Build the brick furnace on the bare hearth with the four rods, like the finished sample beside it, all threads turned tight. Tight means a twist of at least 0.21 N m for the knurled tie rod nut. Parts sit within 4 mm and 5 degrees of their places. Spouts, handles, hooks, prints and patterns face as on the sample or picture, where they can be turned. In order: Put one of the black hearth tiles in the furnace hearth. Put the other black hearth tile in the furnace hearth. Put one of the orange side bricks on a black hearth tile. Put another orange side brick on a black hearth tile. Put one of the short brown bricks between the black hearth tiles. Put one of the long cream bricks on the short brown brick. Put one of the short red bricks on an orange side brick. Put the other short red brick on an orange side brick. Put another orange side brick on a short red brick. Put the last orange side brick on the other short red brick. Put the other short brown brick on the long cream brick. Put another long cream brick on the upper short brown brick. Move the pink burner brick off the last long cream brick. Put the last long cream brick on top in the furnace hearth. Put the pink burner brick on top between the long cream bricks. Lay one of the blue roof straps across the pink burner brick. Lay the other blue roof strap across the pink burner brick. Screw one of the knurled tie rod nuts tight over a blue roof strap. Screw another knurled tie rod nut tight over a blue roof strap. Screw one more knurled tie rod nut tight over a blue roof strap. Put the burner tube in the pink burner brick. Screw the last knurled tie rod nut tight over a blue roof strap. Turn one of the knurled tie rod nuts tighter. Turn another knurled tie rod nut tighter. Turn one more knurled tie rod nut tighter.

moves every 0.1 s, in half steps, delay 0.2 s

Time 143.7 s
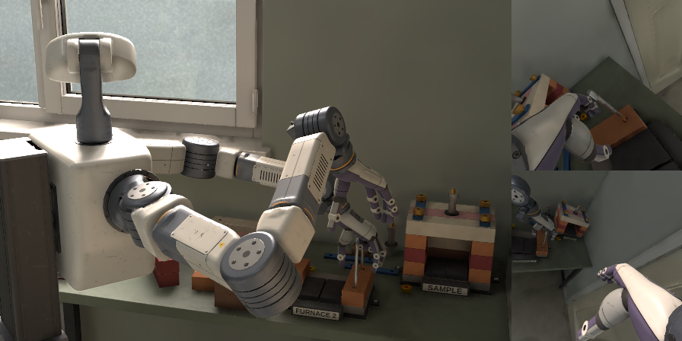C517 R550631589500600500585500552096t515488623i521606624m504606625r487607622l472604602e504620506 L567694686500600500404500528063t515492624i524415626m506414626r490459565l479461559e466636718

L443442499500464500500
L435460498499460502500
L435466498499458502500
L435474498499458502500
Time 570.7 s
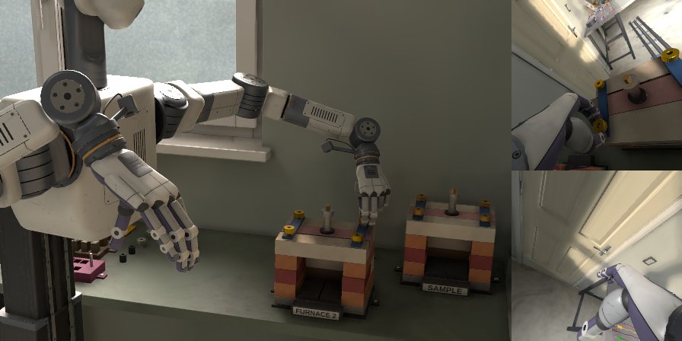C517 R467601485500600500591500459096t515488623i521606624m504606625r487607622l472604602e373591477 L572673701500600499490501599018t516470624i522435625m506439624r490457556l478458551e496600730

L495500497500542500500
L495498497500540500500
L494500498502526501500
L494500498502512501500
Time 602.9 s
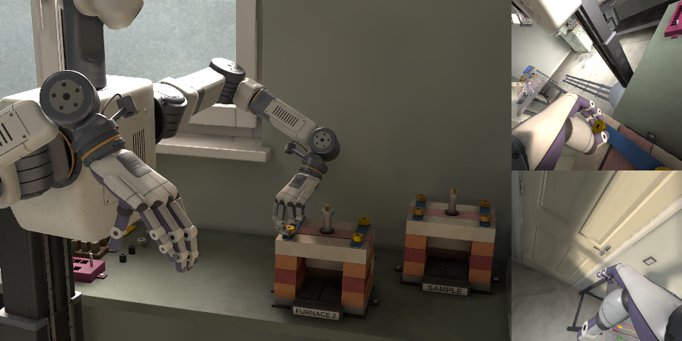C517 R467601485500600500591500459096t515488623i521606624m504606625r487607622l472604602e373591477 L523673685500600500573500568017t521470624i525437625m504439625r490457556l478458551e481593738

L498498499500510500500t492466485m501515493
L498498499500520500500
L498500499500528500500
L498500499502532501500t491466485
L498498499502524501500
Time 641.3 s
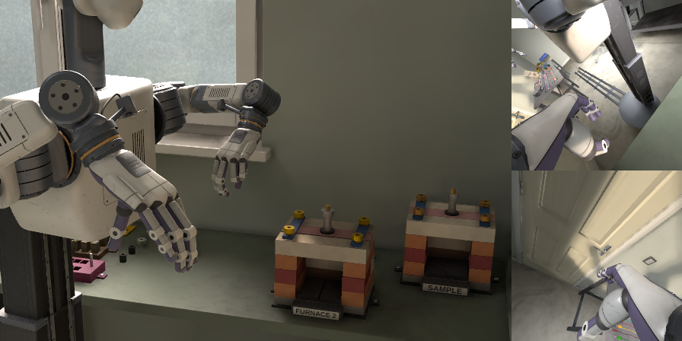C517 R467601485500600500591500459096t515488623i521606624m504606625r487607622l472604602e373591477 L487642672500600500557499582041t515481624i524425626m506425626r490460566l479460559e445606743

hold
hold
hold
hold
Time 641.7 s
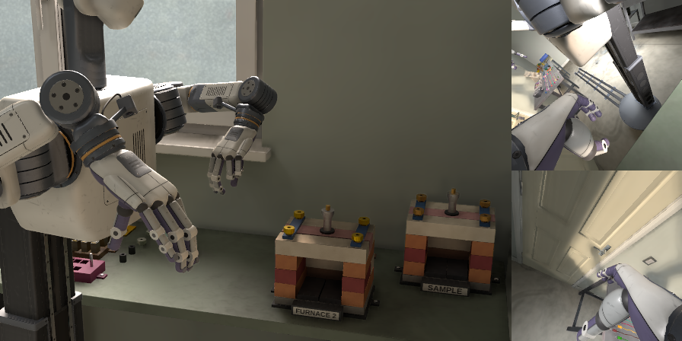C517 R467601485500600500591500459096t515488623i521606624m504606625r487607622l472604602e373591477 L485641672500600500557500582041t515481624i524425626m506425626r490460566l479460559e444607743

hold
L500500500
hold
hold
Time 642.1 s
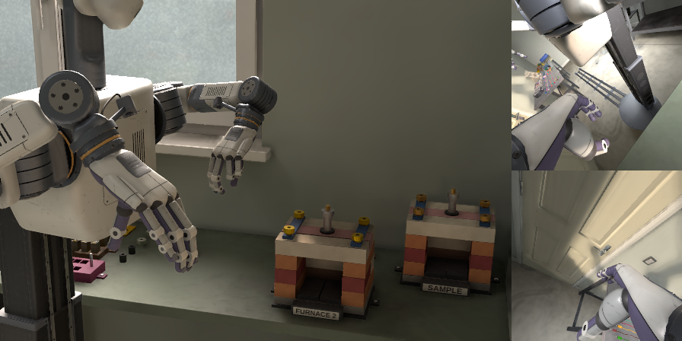C517 R467601485500600500591500459096t515488623i521606624m504606625r487607622l472604602e373591477 L485641672500600500557500582041t515481624i524425626m506425626r490460566l479460559e444606743

hold
hold
hold
hold
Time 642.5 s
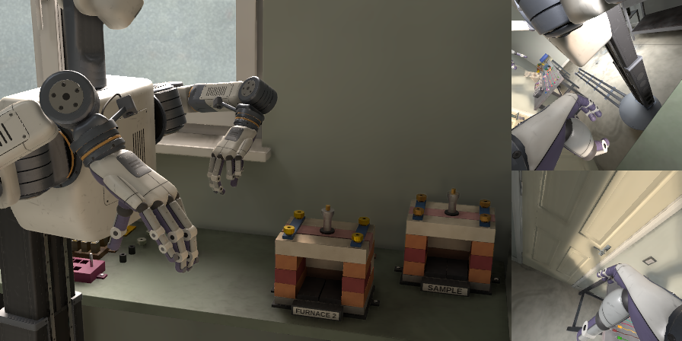C517 R467601485500600500591500459096t515488623i521606624m504606625r487607622l472604602e373591477 L485641672500600500557500582041t515481624i524425626m506425626r490460566l479460559e444606743

done
